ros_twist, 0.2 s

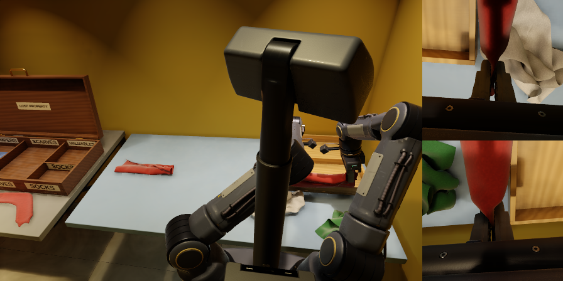R 489 -324 902, 0 -20 -98, 100 -1 0, 4. L 490 -80 902, 0 0 -100, -100 0 0, 5. Base. Camera -358 20 1634, 81 18 -56, 17 -98 -7

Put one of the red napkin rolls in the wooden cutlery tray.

right_twist: {linear: {x: 0.000, y: 0.000, z: 0.000}, angular: {x: 0.00, y: 0.00, z: 0.00}}
right_gripper: {position: 0.004}
left_twist: {linear: {x: 0.000, y: 0.000, z: 0.000}, angular: {x: 0.00, y: 0.00, z: 0.00}}
left_gripper: {position: 0.005}
cmd_vel: {linear: {x: 0.000, y: -0.040}, angular: {z: 0.00}}
